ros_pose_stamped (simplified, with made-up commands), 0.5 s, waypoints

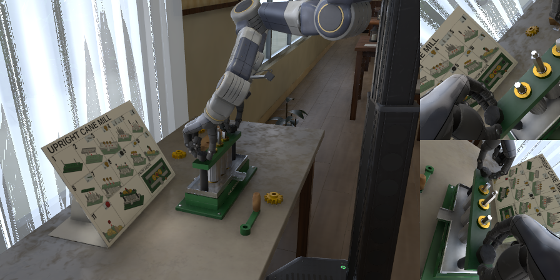R 371 -20 172, 1 -1 -100, 61 79 0, 30, tips 14 23 124, 24 69 126, 7 68 126, -10 40 65, -21 39 59. L 430 210 174, 0 0 -100, -88 47 0, 27, tips 14 -25 124, 24 -67 125, 6 -67 125, -10 -40 65, -21 -39 58. Base. Camera 242 1200 622, 15 -91 -37, -99 -15 -3
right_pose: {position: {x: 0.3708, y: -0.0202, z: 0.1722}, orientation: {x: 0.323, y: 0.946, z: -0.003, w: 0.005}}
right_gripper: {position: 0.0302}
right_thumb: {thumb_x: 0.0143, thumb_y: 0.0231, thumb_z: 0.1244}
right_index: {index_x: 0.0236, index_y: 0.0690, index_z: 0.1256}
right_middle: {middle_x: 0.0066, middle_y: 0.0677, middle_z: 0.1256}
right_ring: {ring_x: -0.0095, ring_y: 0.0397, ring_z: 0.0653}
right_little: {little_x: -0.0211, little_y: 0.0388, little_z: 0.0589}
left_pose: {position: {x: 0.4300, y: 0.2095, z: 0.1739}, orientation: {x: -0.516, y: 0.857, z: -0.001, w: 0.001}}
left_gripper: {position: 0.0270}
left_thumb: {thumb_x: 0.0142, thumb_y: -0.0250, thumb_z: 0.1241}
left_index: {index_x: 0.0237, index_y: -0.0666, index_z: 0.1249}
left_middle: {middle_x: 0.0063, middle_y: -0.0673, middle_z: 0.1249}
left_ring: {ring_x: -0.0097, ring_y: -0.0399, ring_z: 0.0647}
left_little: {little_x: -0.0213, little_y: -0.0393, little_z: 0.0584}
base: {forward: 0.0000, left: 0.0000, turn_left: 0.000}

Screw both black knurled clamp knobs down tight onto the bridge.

right_pose: {position: {x: 0.3703, y: -0.0192, z: 0.1731}, orientation: {x: 0.405, y: 0.914, z: 0.000, w: 0.000}}
right_gripper: {position: 0.0094}
right_thumb: {thumb_x: 0.0178, thumb_y: 0.0539, thumb_z: 0.1148}
right_index: {index_x: 0.0216, index_y: 0.0533, index_z: 0.1211}
right_middle: {middle_x: 0.0055, middle_y: 0.0529, middle_z: 0.1200}
right_ring: {ring_x: -0.0095, ring_y: 0.0398, ring_z: 0.0626}
right_little: {little_x: -0.0206, little_y: 0.0389, little_z: 0.0566}
left_pose: {position: {x: 0.4302, y: 0.2094, z: 0.1736}, orientation: {x: -0.435, y: 0.901, z: 0.001, w: 0.001}}
left_gripper: {position: 0.0095}
left_thumb: {thumb_x: 0.0182, thumb_y: -0.0539, thumb_z: 0.1143}
left_index: {index_x: 0.0222, index_y: -0.0538, index_z: 0.1211}
left_middle: {middle_x: 0.0054, middle_y: -0.0539, middle_z: 0.1199}
left_ring: {ring_x: -0.0097, ring_y: -0.0399, ring_z: 0.0628}
left_little: {little_x: -0.0204, little_y: -0.0398, little_z: 0.0557}
base: {forward: -0.0005, left: 0.0005, turn_left: 0.000}
